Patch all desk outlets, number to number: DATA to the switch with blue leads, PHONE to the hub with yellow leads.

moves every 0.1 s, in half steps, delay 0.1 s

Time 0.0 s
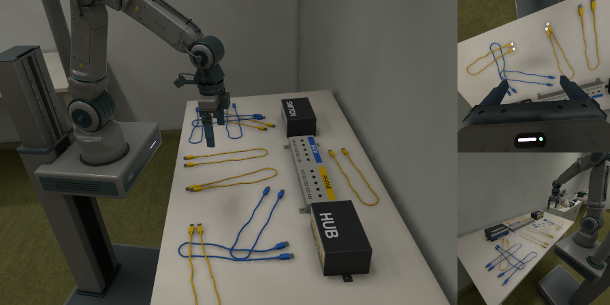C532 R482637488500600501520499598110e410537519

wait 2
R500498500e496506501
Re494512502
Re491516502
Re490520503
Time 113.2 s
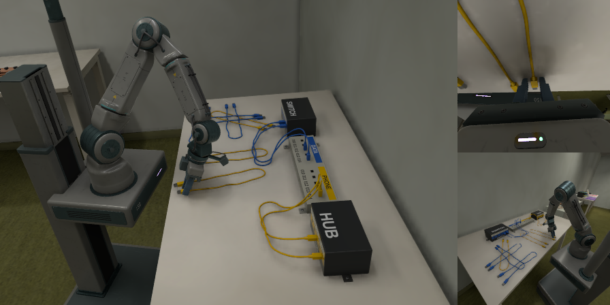C532 R448703511460591495512500401023e433584560

hold
hold
hold
R507482496500496500500
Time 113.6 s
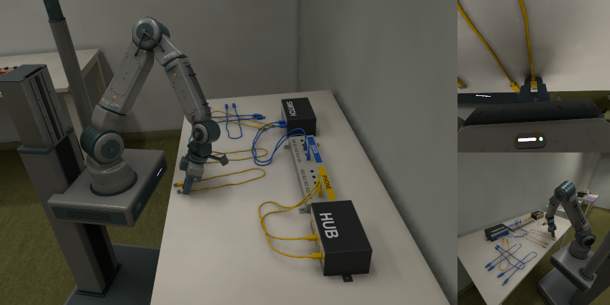C532 R448703511460591495512500401013e433584560

R518452490500492500500
R533430483500478500500
R550422479500456500500
R562430475500440500500
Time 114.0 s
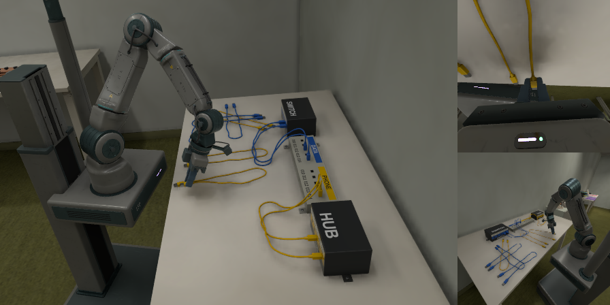C532 R453692509461592490525500403013e428581559

R567446471500436500500
R568466469500436500500
R568480469500434500500
R564488468500434500500
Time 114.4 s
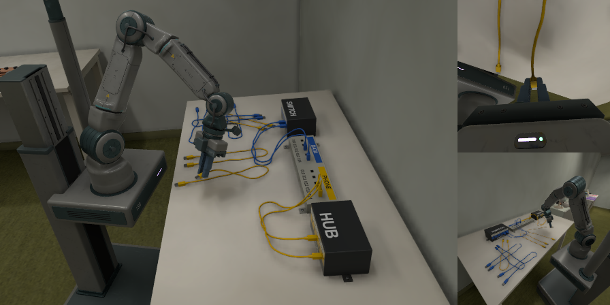C532 R468682503470592473566500425013e423577556

R561492467500436500500
R558492467499436498500
R556492467499436498500
R554492465500436500500
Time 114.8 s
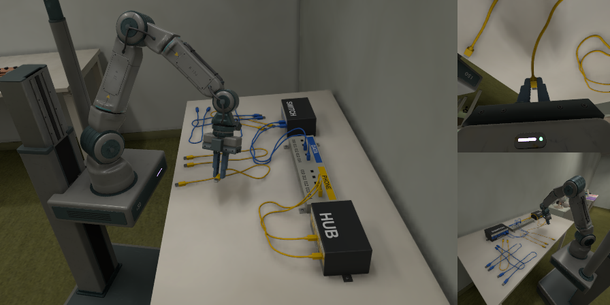C532 R481680496486591462594500465013e424577553

R554492465500436500500
R553492464500436500500
R552490462500436500500
R553492461502436499500
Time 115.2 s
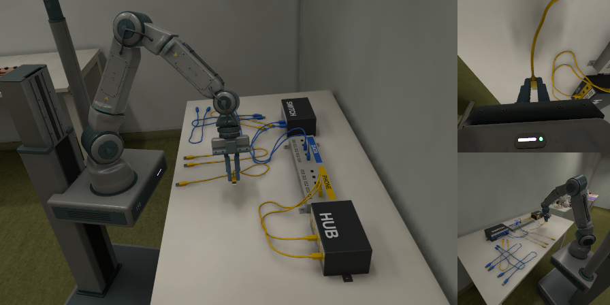C532 R493678488505591460599501513013e424575545

R554492458502436499500
R554492455500436500500
R557490456499436498500
R560490453499436498500
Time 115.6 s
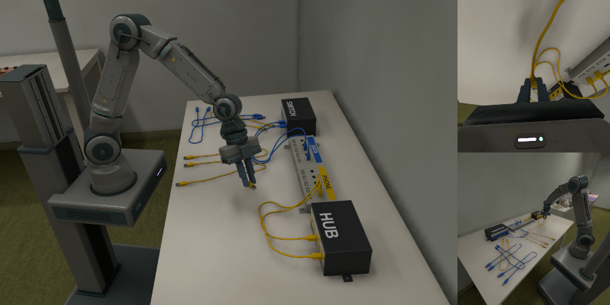C532 R505676479523592467582500557013e425573534

R562490449500434500500
R567492447501434502500
R571494444500436500500
R575506443500436500500
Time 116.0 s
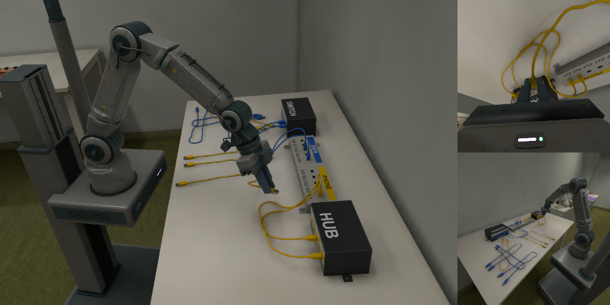C532 R519674468536592481546500589013e429576517

R578528441500434500500
R566554451500444500500
R540576470500462500500
R518576487500478500500
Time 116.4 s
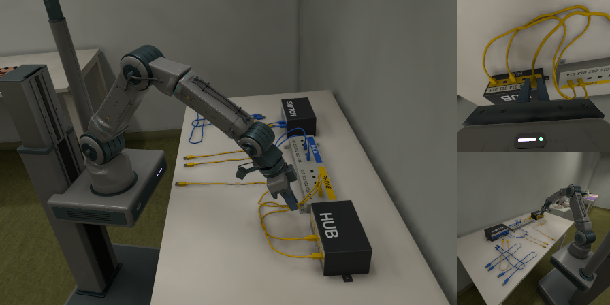C532 R533682457540592498505500600013e438587496

R506562495
R500538500
R497516503
hold
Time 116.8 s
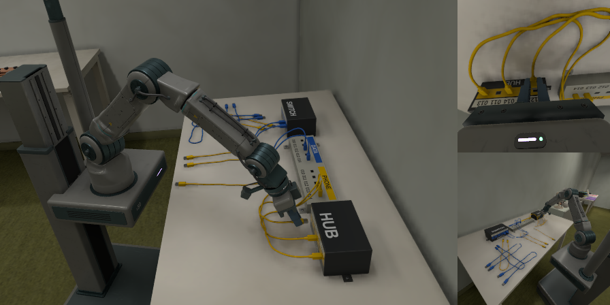C532 R535693456540591501499500600013e443594490

hold
R500500500
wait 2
R508502501500498500500
R515502503501498502500
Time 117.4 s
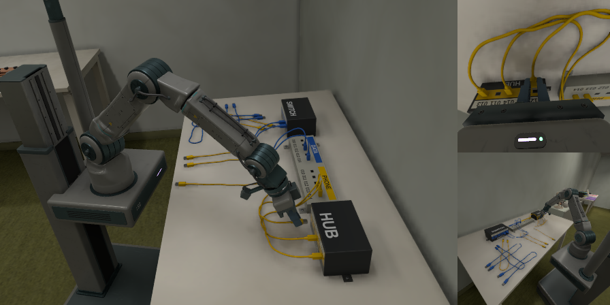C532 R535693456540592500499500600013e443594490

R518502503
R518500500
R521500501499500498500
R523500502499500496500
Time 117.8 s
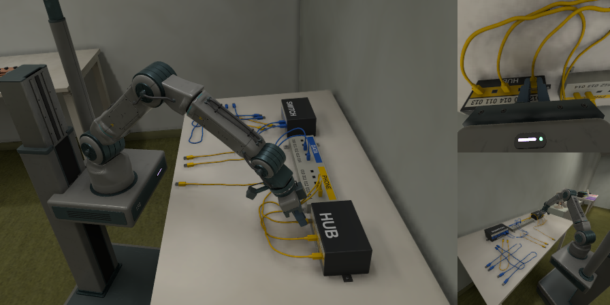C532 R539694456540592501498499600013e445597490

R517500502
hold
R511500501
hold
R513500503
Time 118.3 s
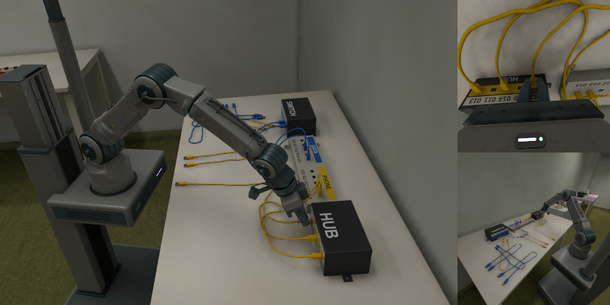C532 R540694456540592501498499600013e447598489

R517500504
R524500504501500494500
R529502504500498490500
R531502506500498490500
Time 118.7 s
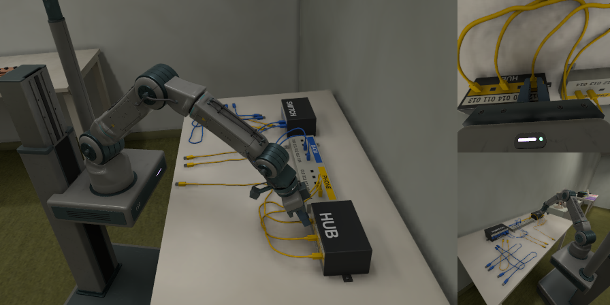C532 R541694456541591501499499600013e447598490

R532502507500500490500
R536502506
R538502508
R535502508
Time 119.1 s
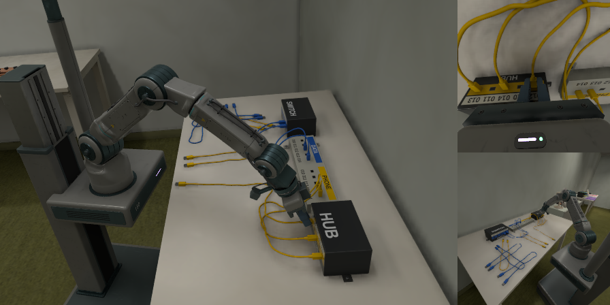C532 R541694456541591501499499600013e448599489

R519500505501498494500
R505500503502498499500
R503500503
hold
